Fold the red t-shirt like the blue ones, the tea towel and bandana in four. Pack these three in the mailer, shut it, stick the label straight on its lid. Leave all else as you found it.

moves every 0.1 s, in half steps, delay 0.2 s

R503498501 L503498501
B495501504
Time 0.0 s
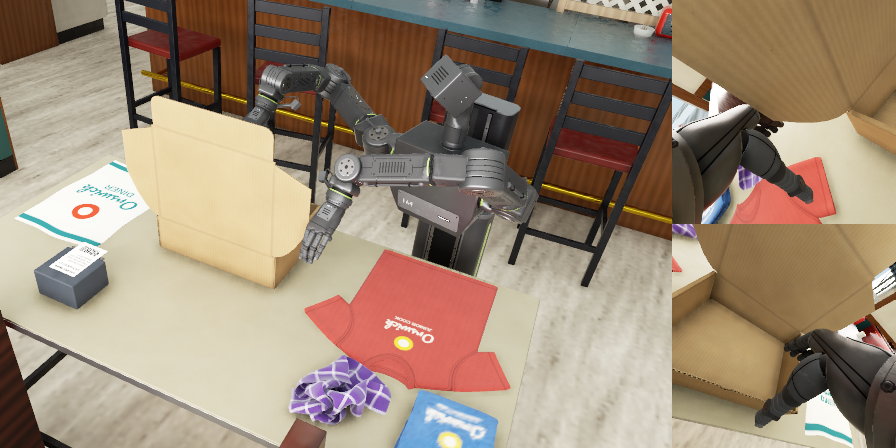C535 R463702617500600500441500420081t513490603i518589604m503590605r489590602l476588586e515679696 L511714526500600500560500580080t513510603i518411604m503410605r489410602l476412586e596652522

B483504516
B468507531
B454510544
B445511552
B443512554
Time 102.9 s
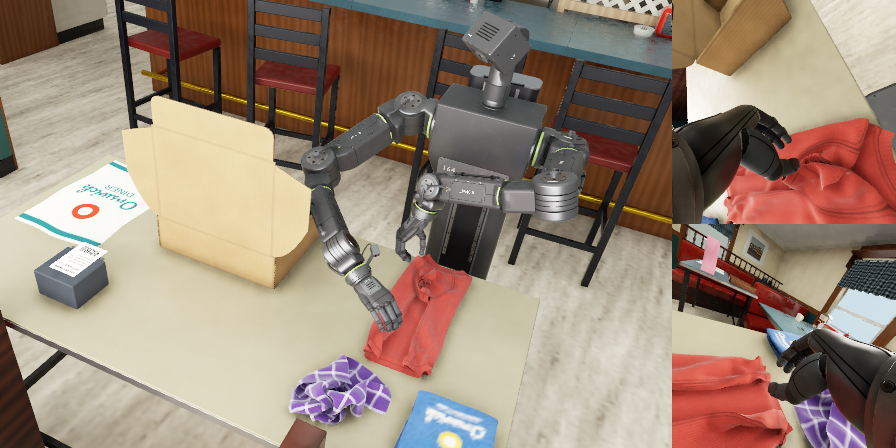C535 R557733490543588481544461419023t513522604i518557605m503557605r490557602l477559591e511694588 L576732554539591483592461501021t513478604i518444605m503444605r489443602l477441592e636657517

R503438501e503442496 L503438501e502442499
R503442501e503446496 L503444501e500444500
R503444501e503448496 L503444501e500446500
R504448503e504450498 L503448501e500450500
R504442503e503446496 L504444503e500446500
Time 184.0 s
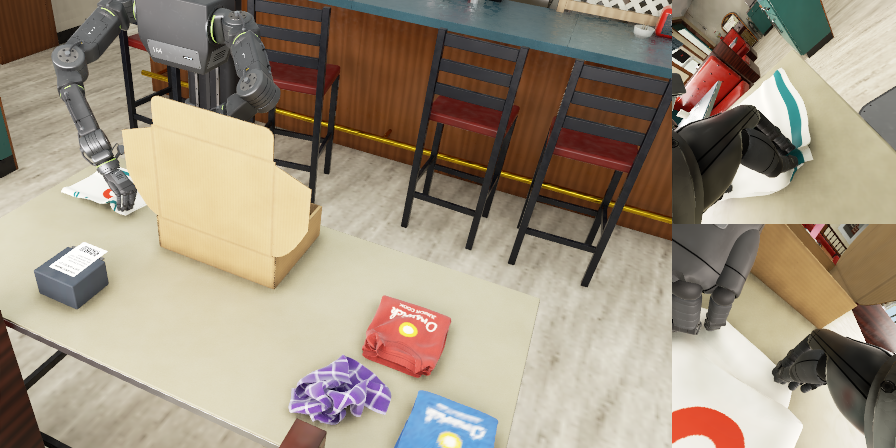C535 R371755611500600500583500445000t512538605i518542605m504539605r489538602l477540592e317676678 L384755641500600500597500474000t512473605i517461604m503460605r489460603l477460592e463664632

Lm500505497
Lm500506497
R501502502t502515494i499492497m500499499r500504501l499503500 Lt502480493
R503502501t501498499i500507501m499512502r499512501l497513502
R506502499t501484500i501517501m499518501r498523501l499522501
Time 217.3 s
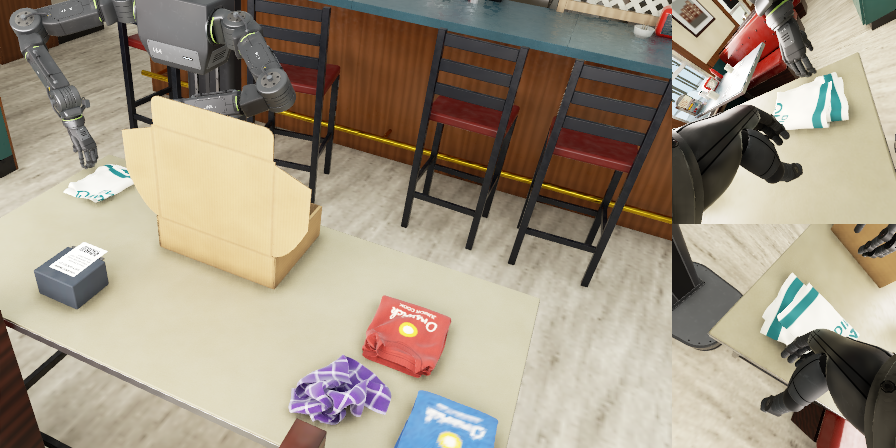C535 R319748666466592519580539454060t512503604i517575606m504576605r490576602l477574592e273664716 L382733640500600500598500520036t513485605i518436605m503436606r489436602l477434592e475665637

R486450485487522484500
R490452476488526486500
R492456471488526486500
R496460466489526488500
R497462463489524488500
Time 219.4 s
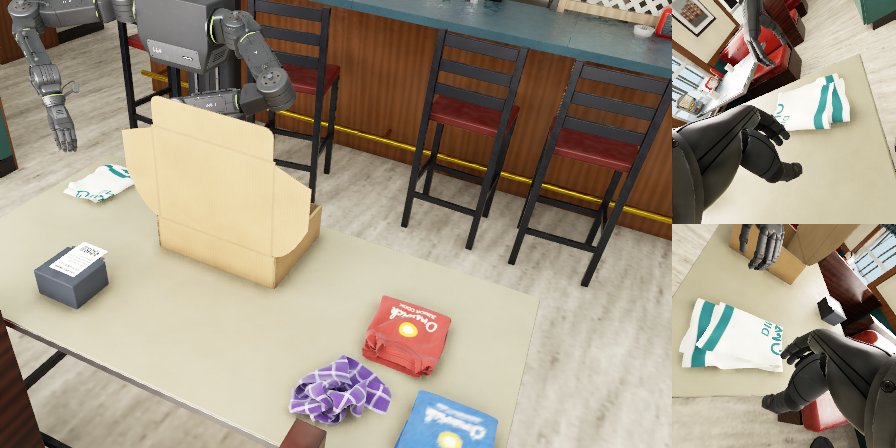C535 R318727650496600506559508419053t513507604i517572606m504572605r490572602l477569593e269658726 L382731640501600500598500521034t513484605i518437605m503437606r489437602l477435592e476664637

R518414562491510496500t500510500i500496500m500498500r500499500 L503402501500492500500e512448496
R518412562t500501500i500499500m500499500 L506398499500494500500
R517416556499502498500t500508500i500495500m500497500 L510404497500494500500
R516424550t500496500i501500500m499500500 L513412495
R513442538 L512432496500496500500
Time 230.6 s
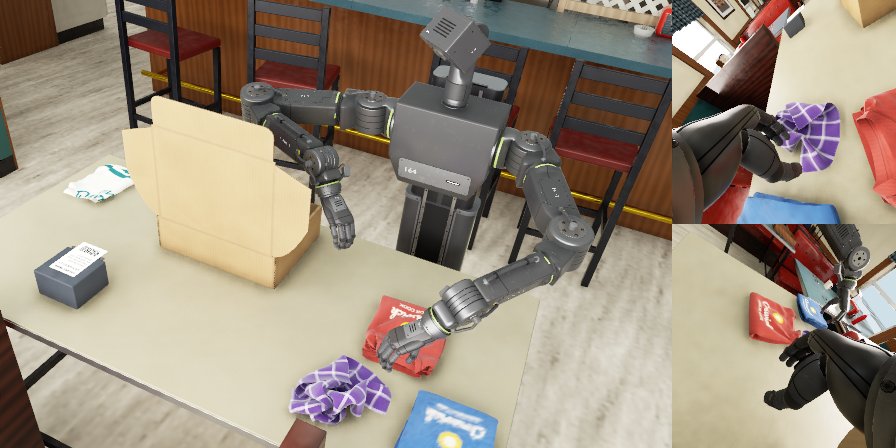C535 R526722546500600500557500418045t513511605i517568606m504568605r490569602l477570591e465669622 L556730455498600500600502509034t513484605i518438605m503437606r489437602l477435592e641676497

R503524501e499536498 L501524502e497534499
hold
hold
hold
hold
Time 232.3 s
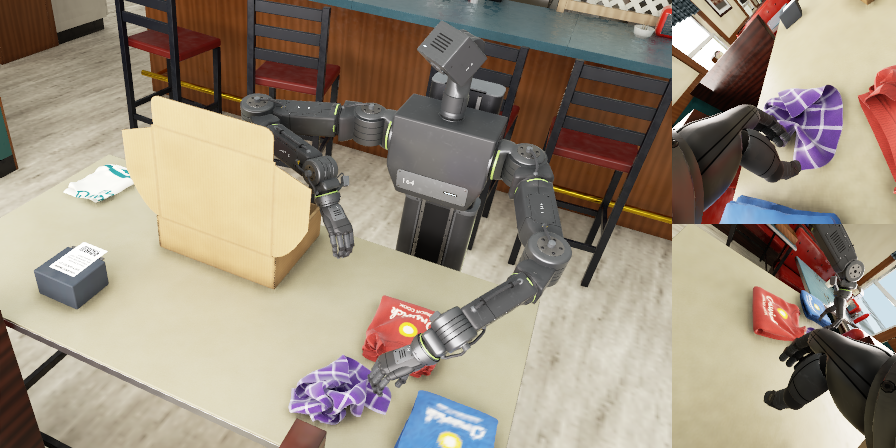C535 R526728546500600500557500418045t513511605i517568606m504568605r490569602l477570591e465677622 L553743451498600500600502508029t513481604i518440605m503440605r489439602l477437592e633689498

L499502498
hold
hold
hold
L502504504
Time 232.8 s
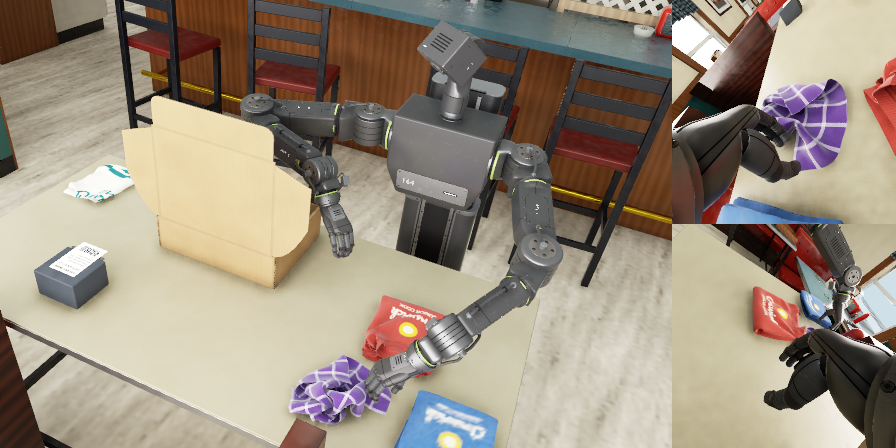C535 R526728546500600500557500418045t513511605i517568606m504568605r490569602l477570591e465677622 L551746450498600500600502508029t513481604i518440605m503440605r489439602l477437592e630690499

L502508504
L501518506
L499524507
L499528507
L498530505
L497528504
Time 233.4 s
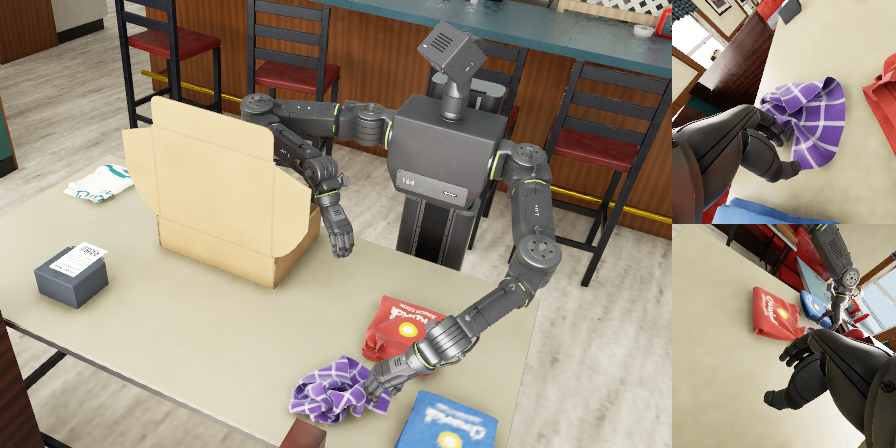C535 R526728546500600500557500418045t513511605i517568606m504568605r490569602l477570591e465677622 L551748450498600500600502508029t513481604i518440605m503440605r489439602l477437592e629692499

L496528505
L497526504
L500520504
L502512504
hold
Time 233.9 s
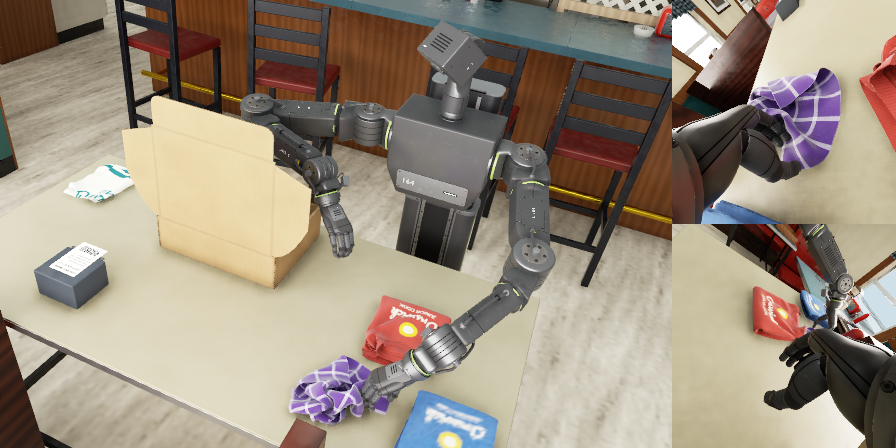C535 R526728546500600500557500418045t513511605i517568606m504568605r490569602l477570591e465677622 L550754451498600500600502508029t513481604i518440605m503440605r489439602l477437592e627695500

hold
hold
L498502501t500499500i500502500m500502500r500502500l500503500
L496502500t500497500i500504500m500505500r500504500l500505500
L494502501i500504500r500504500l500505500
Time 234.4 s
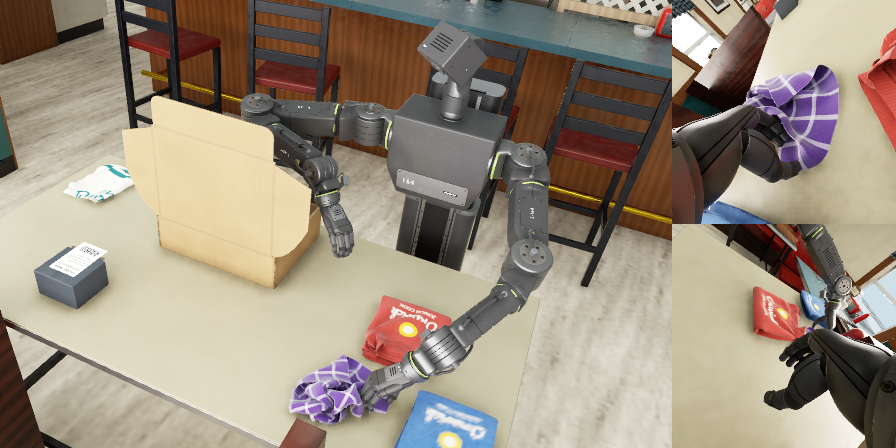C535 R526728546500600500557500418045t513511605i517568606m504568605r490569602l477570591e465677622 L550755451498600500600502508029t512481604i518440605m503440605r489439602l477437592e627696501

L494502501t500496500i500504500m500505500r500504500l500505500
L494502501i500504500m500505500r500504500l500505500
L494502501t500497500i500504500m500505500r500504500l500505500
L492502502t500497500i500505500m500505500r500504500l500505500
L492502502t500496500i500505500m500505500r500504500l500505500
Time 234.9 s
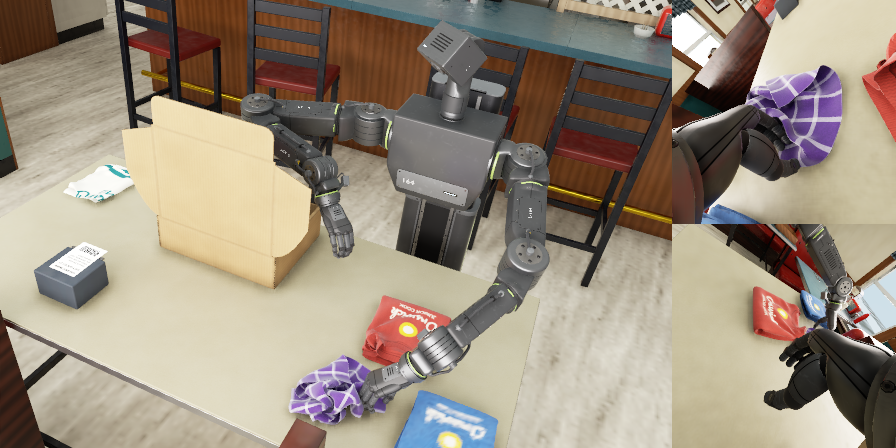C535 R526728546500600500557500418045t513511605i517568606m504568605r490569602l477570591e465678622 L549755451498600500600502508019t512478604i518446605m503447605r489445602l476445592e625696501

L494502501i500505500m500505500r500504500l501505500
L494502501t500496500i500505500m500505500r500504500l501505500
Lt500496500i500505500m500505500r500505500l500505500
L496502502t500496500i500505500m500505500r500505500l500505500
Lt501495500i500506500m500505500r500505500l500505500
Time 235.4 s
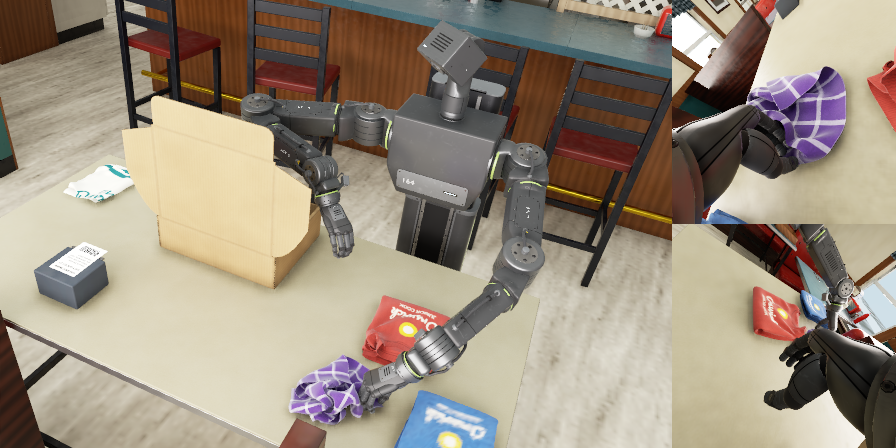C535 R526728546500600500557500418045t513511605i517568606m504568605r490569602l477570591e465678622 L547755450498600500600502508009t512475604i518452605m503454605r489451602l477452592e622696501

Lt501495500i500506499m500505500r500505500l500505500
Lt501495500i500506499m500505500r500505500l500504500
Lt501495500m500503500r500505500
Lt501494500i500503499r500504500
Lt501495500i500501500
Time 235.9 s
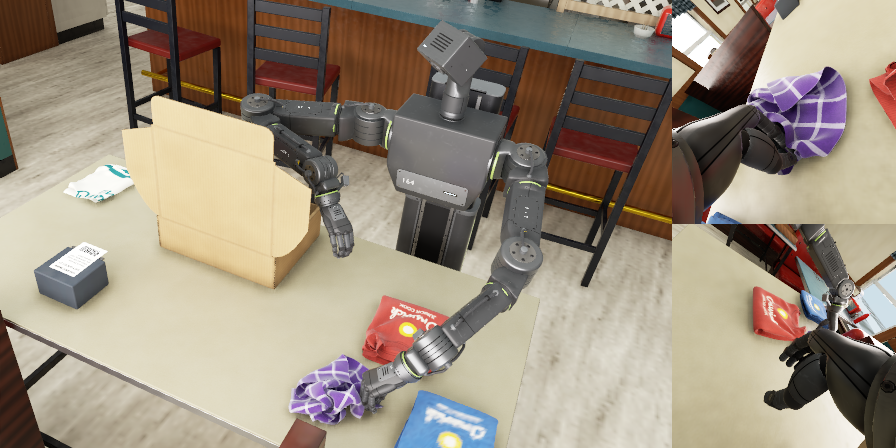C535 R526728546500600500557500418045t513511605i517568606m504568605r490569602l477570591e465677622 L546755450498600500600502508000t512471605i518459605m503461606r489458602l476459592e621696502

Lt501490497i499505498m501503498
Lt502483493i499509496m501504497
Lt503478491i498512495m501506497
Lt503480492
hold
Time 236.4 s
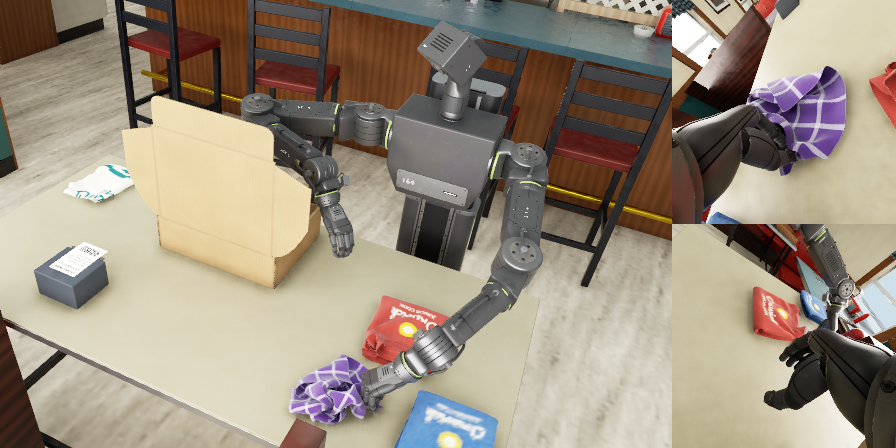C535 R526728546500600500557500418045t513511605i517568606m504568605r490569602l477570591e465678622 L546755450498600500600502508000t512466604i518463604m504463605r489461602l477460592e621696502

L504498503m500504498
L504494503501498502500i498508496
L506484504
L509470504500496504500i498508496e528484488
L511456504498494505500t505486494e537476485
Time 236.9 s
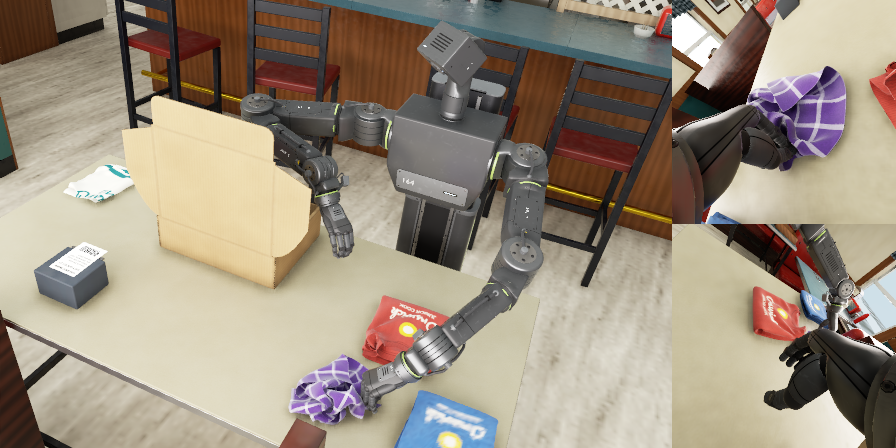C535 R526728546500600500557500418045t513511605i517568606m504568605r490569602l477570591e465678622 L546755450497600500600503508000t510462603i517463604m503462605r489461602l477460592e621696502

L512450505499494507500e539474485
L512448505499494507500
L512448505501494506500
L511452504501494506500t502502500i498496501m501497499r500496500l500496500
L510460502500494504500t501504501i499495502m501497500
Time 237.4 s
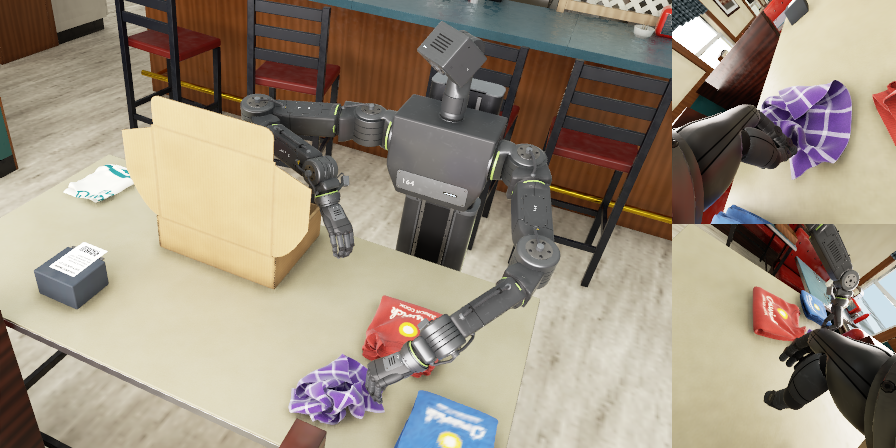C535 R526728546500600500557500418045t513511605i517568606m504568605r490569602l477570591e465678622 L548746451493600499599507512000t511461603i519464603m503462605r489461602l477460592e631691499

L506472504m500497500
Lt501501500i501500500
Li500501500
Li500501500
hold
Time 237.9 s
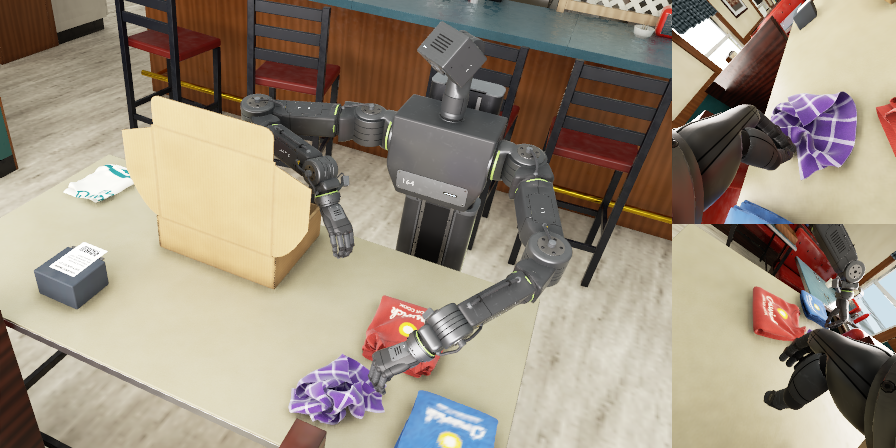C535 R526728546500600500557500418045t513511605i517568606m504568605r490569602l477570591e465678622 L549741451492600499599509515000t511462603i519459605m503459605r489458602l477456592e634688498

hold
L504498503500496500500t500501500i501500500
L504498503500492500500t500506501i501495502m500495501r500496501l499496501
L502498504500484500500t500517502i502483503m499484502r500486501l498489501
L501500506502474499500t500526502i502474502m499476501r500477501l500477500
L501502506501466497500t500523501i501478501m500483500r500481500
L502502508503460496500t501514500i499485499m501487499r501490499
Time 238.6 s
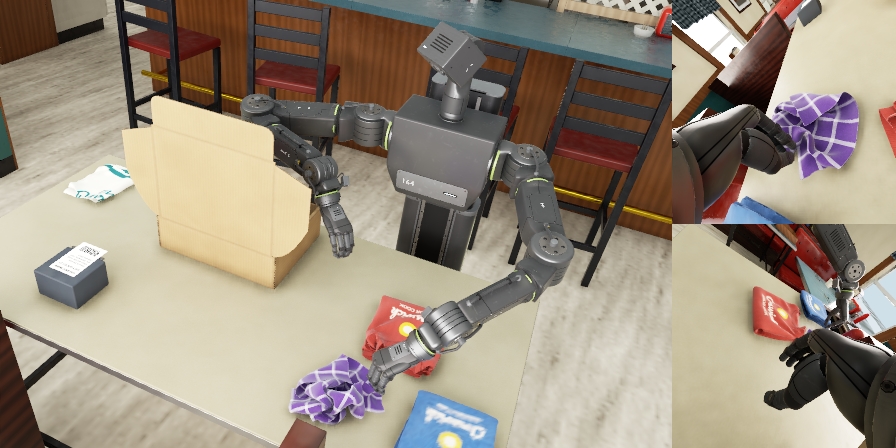C535 R526728546500600500557500418045t513511605i517568606m504568605r490569602l477570591e465678622 L549741451492600498597508522017t511476604i520446608m502445607r489446603l475446593e636687498

L501502506501456497500i498494498m501494499r501494499l501494499e502466495
L501504506501454497500
L501506506501454497500t501500500i499499499
L501506506503454496500i499500500
L501506506501454497500
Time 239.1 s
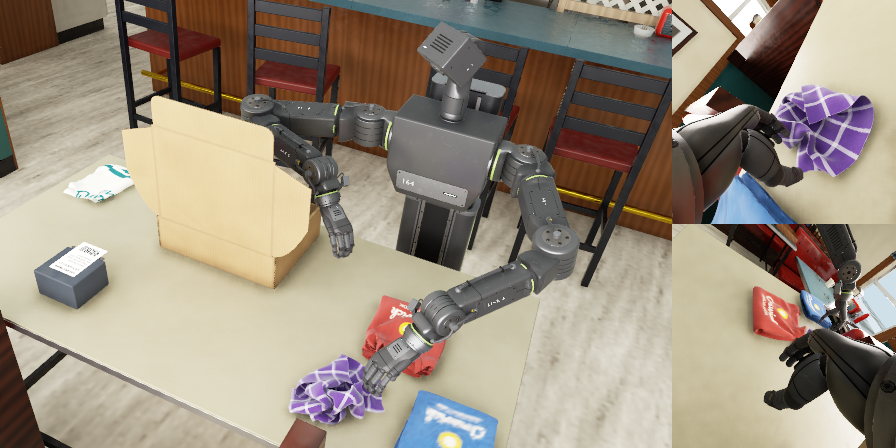C535 R526728546500600500557500418045t513511605i517568606m504568605r490569602l477570591e465678622 L549742452495600497587506549044t512490604i519432606m503433606r490433602l477431592e637681497

L500508504501454497500i499501500
L501508502501454497500
L501510502502454499500
L501514502502454499500
L501518502502456499500e475506504
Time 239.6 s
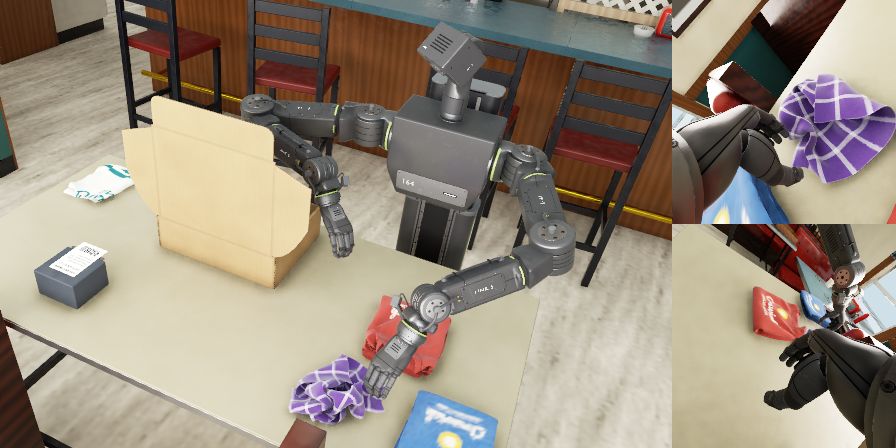C535 R526728546500600500557500418045t513511605i517568606m504568605r490569602l477570591e465678622 L549743453498600498570503572044t512489604i518433606m503432606r490432602l477431592e635679497

L501520502502458499500e471506504
L503518501502462499500
L501516502499472498500
L503510501499480498500
hold
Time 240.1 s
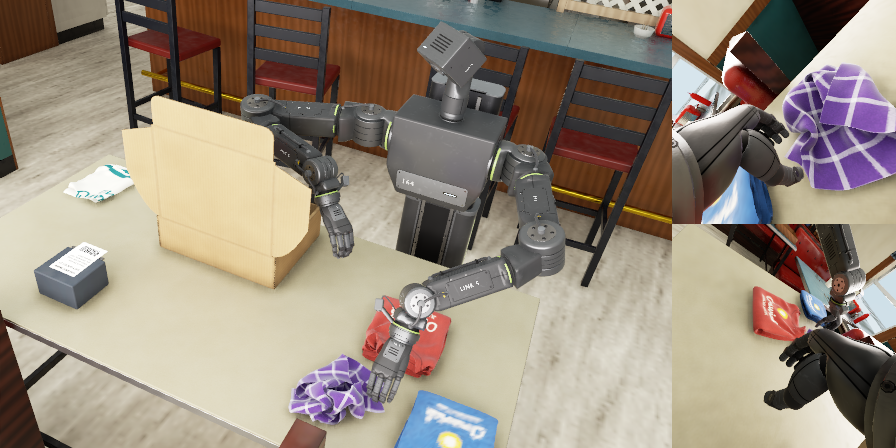C535 R526728546500600500557500418045t513511605i517568606m504568605r490569602l477570591e465678622 L549747453499600499544502590044t512489604i518433606m503432606r490432602l477431592e629681497

L501502502500494500500
hold
hold
hold
L504502503
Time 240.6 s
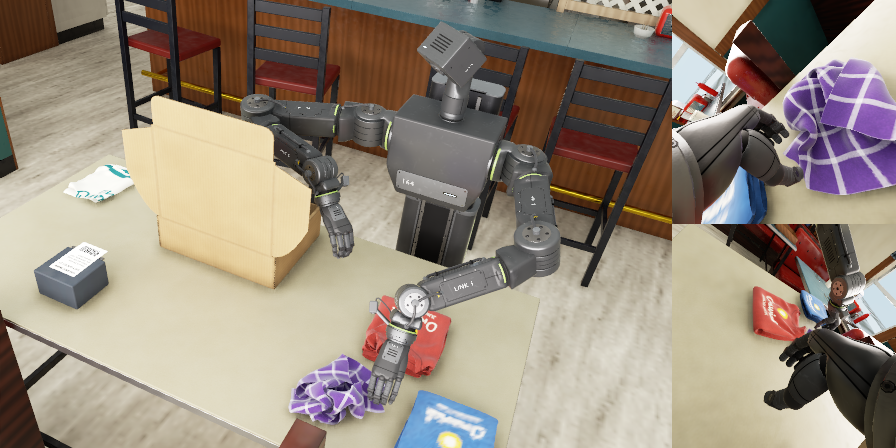C535 R526728546500600500557500418045t513511605i517568606m504568605r490569602l477570591e465678622 L549748453499600498540502592044t512489604i518433606m503432606r490432602l477431592e628682498

L505508504
L505516506
L505524506
L505528506
L503530505
L502526504
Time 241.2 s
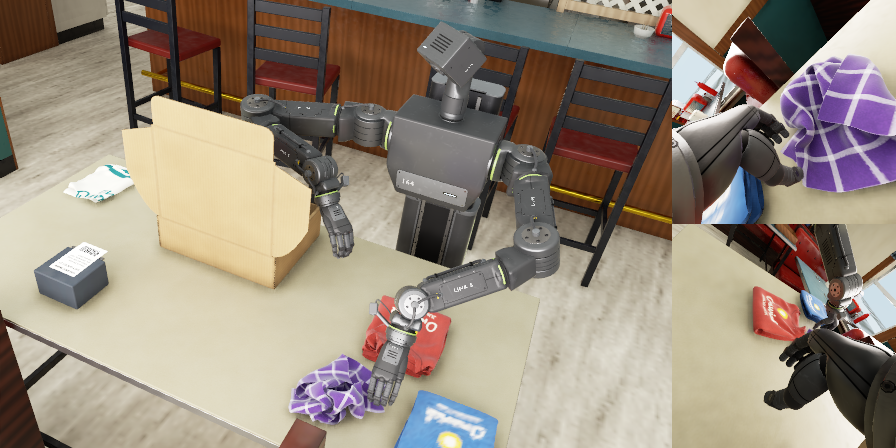C535 R526728546500600500557500418045t513511605i517568606m504568605r490569602l477570591e465678622 L549751453499600498540502592044t512489604i518433606m503432606r490432602l477431592e628683498

L501520502
hold
hold
hold
hold
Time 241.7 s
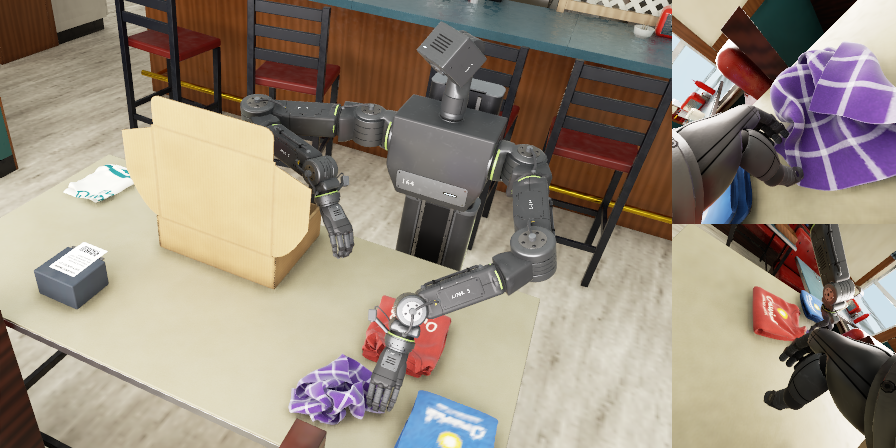C535 R526728546500600500557500418045t513511605i517568606m504568605r490569602l477570591e465678622 L549755454499600498540502592044t512489604i518433606m503432606r490432602l477431592e627686498

Lt501497501i500503500m501503500r500503500l500503500
Lt501495501i500505500m501506500r500505500l500505500
Li500505500
L503504501t501495500i500506500m500506500r500505500l500505500
Lt500495500i500506500m500506500r500505500l500505500
Lt500494500i500506500m500506500r500505500l500505500
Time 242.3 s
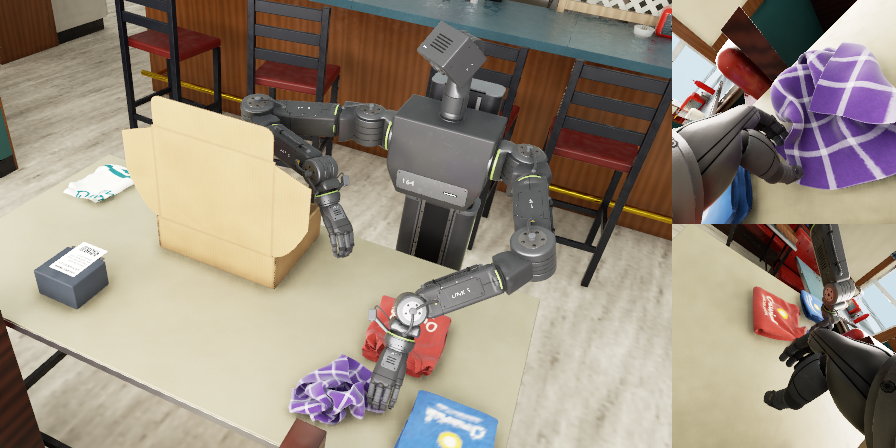C535 R526728546500600500557500418045t513511605i517568606m504568605r490569602l477570591e465678622 L549755454499600499540502592037t512487605i518438606m504438606r490437602l477436592e627686498

Li500506500m500506500r500505500l500505500
Lt501493500i500506500m500506500r500506500l500505500
Lt501493500i500507500m500506500r500506500l500505500
Lt501492499i500507499m500506499r500506500l500505500
Lt500492499i500507499m500506499r500506500l500505500
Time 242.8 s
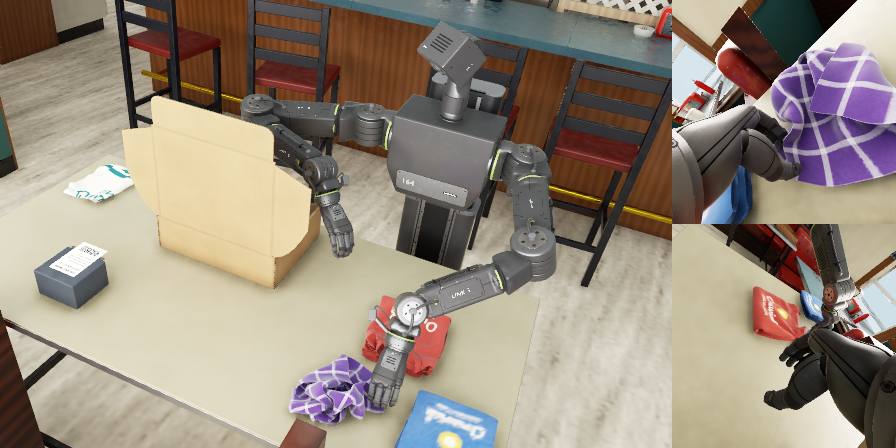C535 R526728546500600500557500418045t513511605i517568606m504568605r490569602l477570591e465678622 L549755454499600499540501592023t512483605i518447606m504447606r490445602l476443592e627686498

Lt500493500i500506500m500505500r500506500l500505500
Lt500495500m500504500r500506500l500505500
Lt501495500i500505500m500504500r500506500l501506500
Lt501493500i500506499m500505500r500506500l501506500
Li500506498m500505500r500506499l500506500
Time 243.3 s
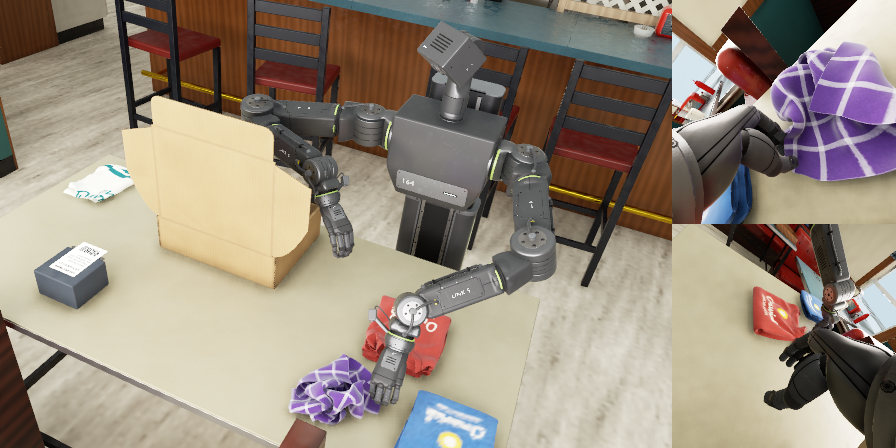C535 R526728546500600500557500418045t513511605i517568606m504568605r490569602l477570591e465678622 L549755454499600499540502592007t512474605i518455606m504454605r490454603l476451592e627686498

Lt500493500m500505500r500506499l500506500
Lt500496499i500501500m500502499l500505500
Lt501487496i499505498m500504498
Lt502479492i498511496m500506497
Lt503474489i498514494m500507496
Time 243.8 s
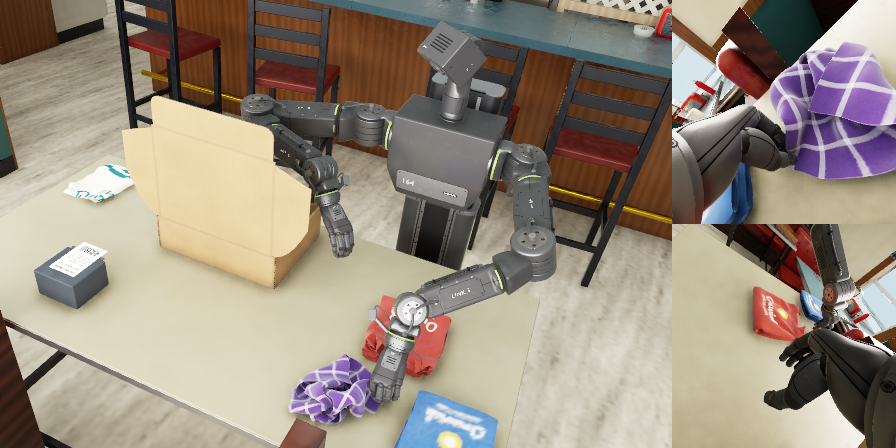C535 R526728546500600500557500418045t513511605i517568606m504568605r490569602l477570591e465678622 L549755454499600498540502592000t512471606i518458605m504458606r490462602l477459592e627686498

hold
Lm501507496
Lt503474489
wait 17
L503498501
L503490501498500501500
L503476501496500502500
L503460501495500503500
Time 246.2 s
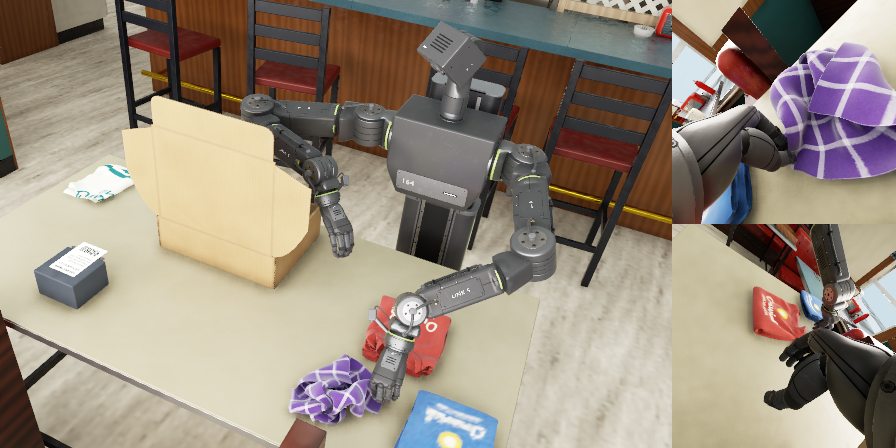C535 R526728546500600500557500418045t513511605i517568606m504568605r490569602l477570591e465678622 L549755454499600498540502592000t512470605i517460605m503458605r490462602l477460592e627686498

L504446500493500504500e511470495
L503442501491500505500
L503442501491500505500
L503446501493500504500
L503454501495500503500
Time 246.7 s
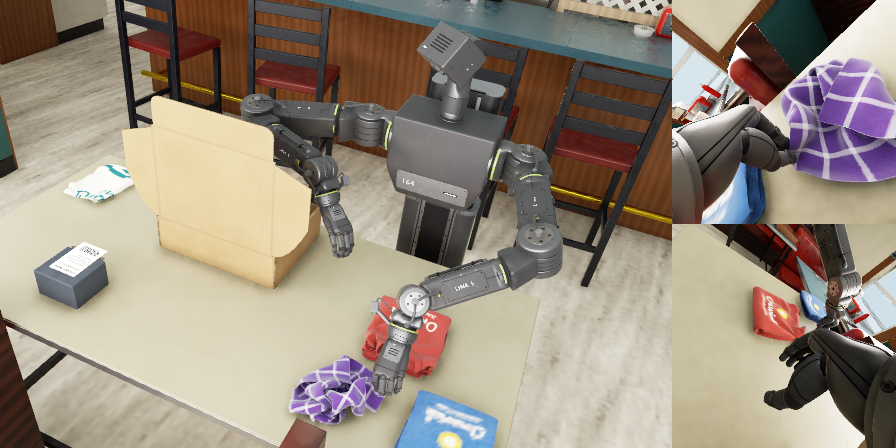C535 R526728546500600500557500418045t513511605i517568606m504568605r490569602l477570591e465678622 L549748453498600495539506592000t512470605i517459605m503458605r490462602l477460592e630682497

L503466501
L503480501
hold
hold
hold
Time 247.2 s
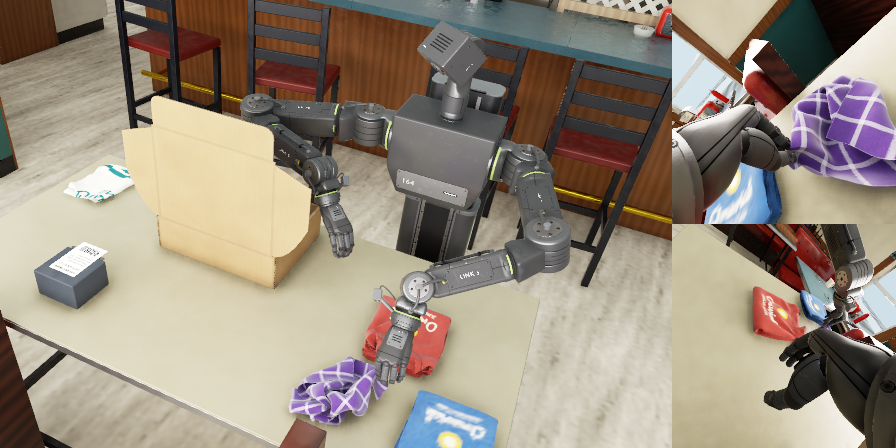C535 R526728546500600500557500418045t513511605i517568606m504568605r490569602l477570591e465678622 L549740453496600491539510591000t512470605i517459605m503458605r490462602l477460592e632678497

L503498501498500501500
hold
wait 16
L501492502
L499480503498500501500
L496460502496500502500
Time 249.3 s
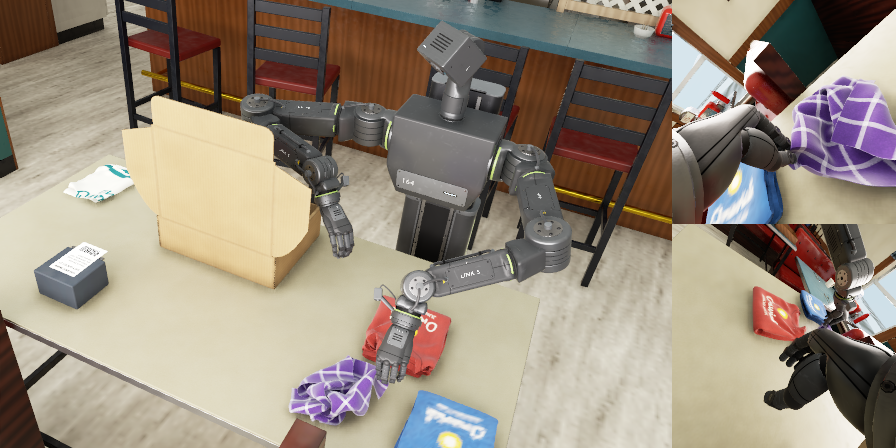C535 R526728546500600500557500418045t513511605i517568606m504568605r490569602l477570591e465678622 L549739453496599490539511591000t512470605i517460605m503458606r490462602l477460592e632678497

L494442501493500504500
L491424500491500505500e500462500
L492412502488500504500e503456501
L492402502488500504500e504448503
L493400504488500504500
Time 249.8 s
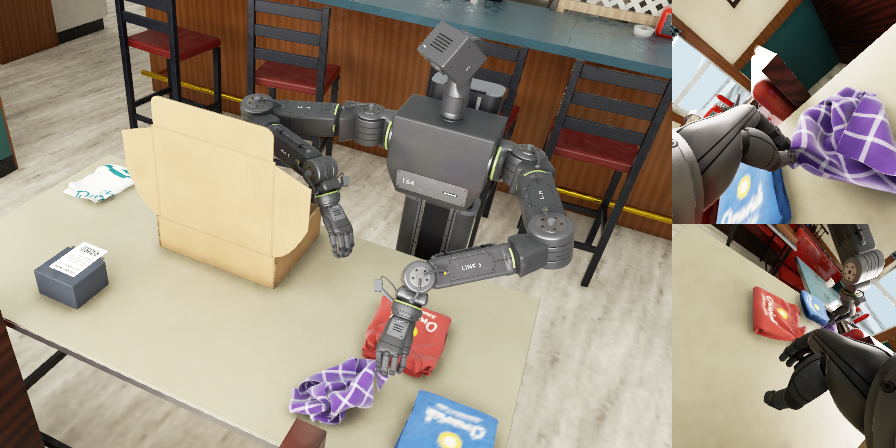C535 R526728546500600500557500418045t513511605i517568606m504568605r490569602l477570591e465678622 L548730453494599487539515591000t512470605i517460605m503458606r490462602l477460592e633672497

L494398505489500505500
L495400507488500506500
L497398508488500506500
L499398507485500505500e508456507
L501398511487500505500e509454509
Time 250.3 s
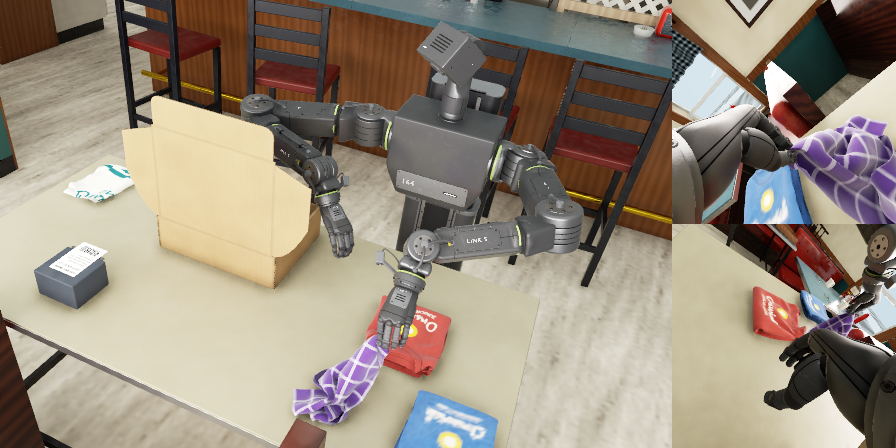C535 R526728546500600500557500418045t513511605i517568606m504568605r490569602l477570591e465678622 L546712453491598480539522590000t512470605i517460605m503458605r490462602l477460592e634665497

L502400513486500507500e509454509
L503400514486500507500e510454511
L505402515486500507500
L506408517487500505500
L506418517488500504500
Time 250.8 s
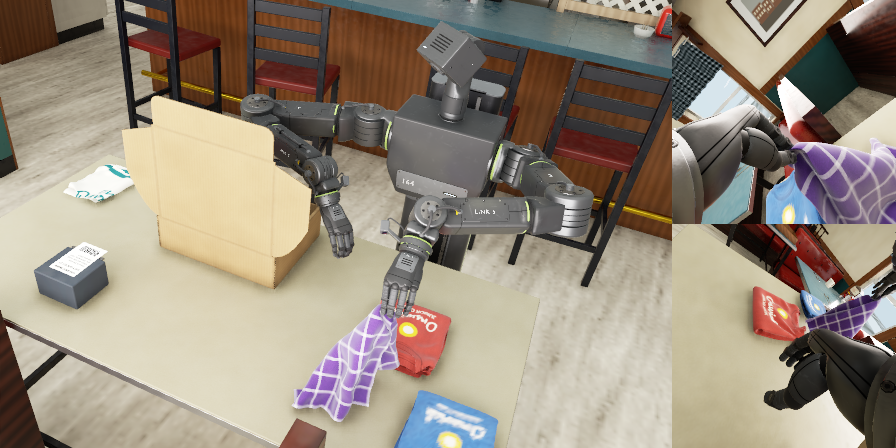C535 R526728546500600500557500418045t513511605i517568606m504568605r490569602l477570591e465678622 L546690455487594469537534587000t512470605i517460605m503458605r490462602l477460592e637654499

L506438512493500504500
L505456509495500503500
L504474507
hold
hold
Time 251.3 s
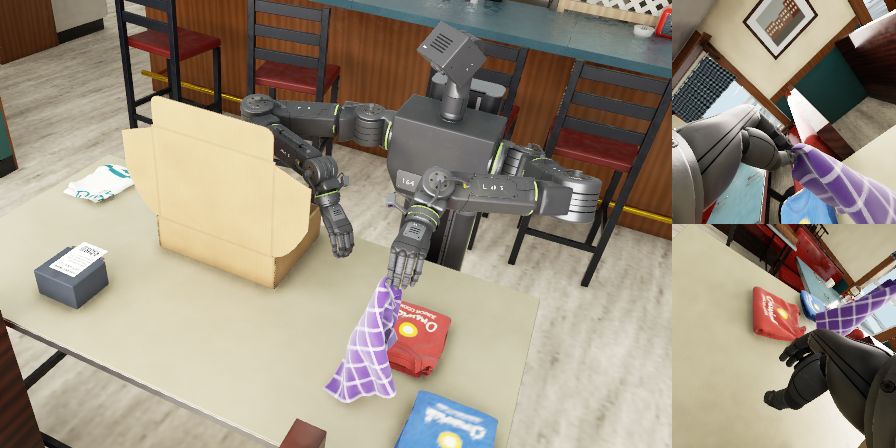C535 R526728546500600500557500418045t513511605i517568606m504568605r490569602l477570591e465678622 L546677457484592464536540584000t512470605i517460605m503458605r490462602l477460592e638650501

L503498501
hold
hold
hold
hold
